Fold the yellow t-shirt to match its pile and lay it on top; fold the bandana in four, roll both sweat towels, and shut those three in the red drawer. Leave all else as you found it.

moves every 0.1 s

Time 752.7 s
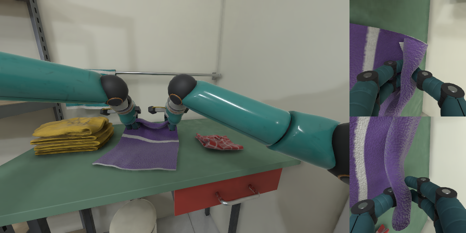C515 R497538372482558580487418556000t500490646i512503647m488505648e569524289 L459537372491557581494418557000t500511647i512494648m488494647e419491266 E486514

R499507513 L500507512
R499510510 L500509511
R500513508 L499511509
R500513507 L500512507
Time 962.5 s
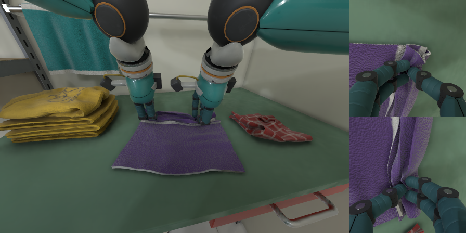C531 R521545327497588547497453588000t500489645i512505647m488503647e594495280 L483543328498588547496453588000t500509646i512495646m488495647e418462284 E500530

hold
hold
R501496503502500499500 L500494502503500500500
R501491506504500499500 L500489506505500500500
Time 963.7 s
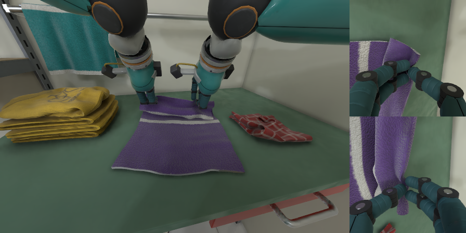C531 R520535338497575566497434575000t500489645i512505647m488503647e594492281 L482534339497575566497434575000t500509646i512495646m488495647e418460284 E500530

R500497514508500500500 L500499513509500500500
R499498514509500500500 L500499513509500500500
R499500511512500501500 L500500510511500500500
R500502507513500501500 L500502507513500500500
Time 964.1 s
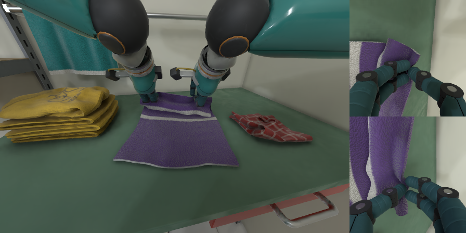C531 R520535344497564577497423564000t500490644i512505647m488503647e594494280 L482533344497564577497423564000t500509646i512495646m488495647e419463284 E500530

R500502503509500500500 L500502503509500500500
R500500501503500500500
hold
hold
R500501500
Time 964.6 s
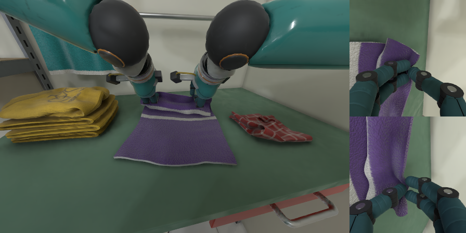C531 R520535344497560580497420560000t500490644i512505647m488503647e594496279 L482533344497560580497420560000t500509646i512495646m488495647e419465284 E500530

hold
hold
R500503504496500500500 L500503505495500500500
R499506509491500500500 L500506510491500500500
R499508512489500500500 L500507513489500500500
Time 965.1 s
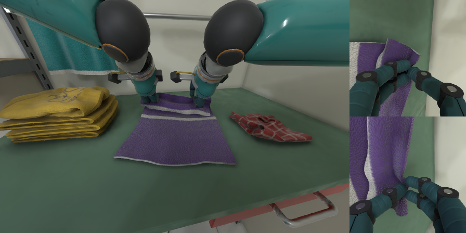C531 R520536346497565576497424565000t500490644i512505647m488503647e593495280 L482535346497565576497424565000t500509646i512495646m488495647e420464285 E500530

R499509511489500500500e493491506 L499508512489500500500
R500508511488499499500 L500507511489500499500
R500508511488499499500 L500506511489500499500
R500508511488500499500 L500507512488500500500
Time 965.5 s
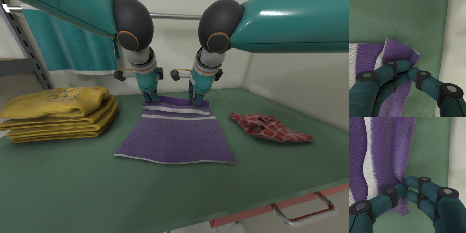C531 R520540351497577563496437577000t500490645i512505647m488503647e589491283 L482538351497577564496436577000t500509646i512495646m488495647e422463285 E500530

R500509511488500500500 L499507511488500500500
R499508511488500500500 L500507511488500500500
R499507512488500499500 L499507511488500500500
R499506512488500499500 L499507510487500499500
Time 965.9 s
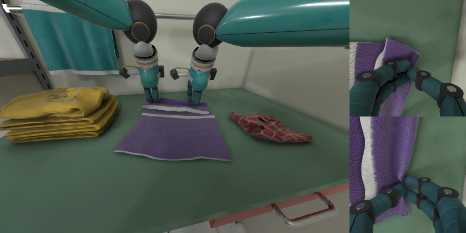C531 R520544355498588548496452588000t500489645i512505647m488502647e582490285 L482542356497588548496452588000t500508646i512495646m488495647e427465287 E500530

R500505511488500500500 L499506510488500499500
R500504507492500500500 L500504506493501500500
hold
L500500500500500500500
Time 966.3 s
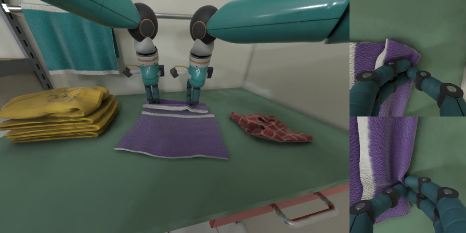C531 R519546358498593537496463593000t500489645i512504647m488502647e576488287 L482543358498593538496462593000t500508646i512495646m488494647e431467287 E500530

hold
hold
R500499502498500500500 L500499499498500500500t500488495
R500497504496500500500t500506497i500496497m500497497 L500495498496500500500t500493496i500503498m500505497
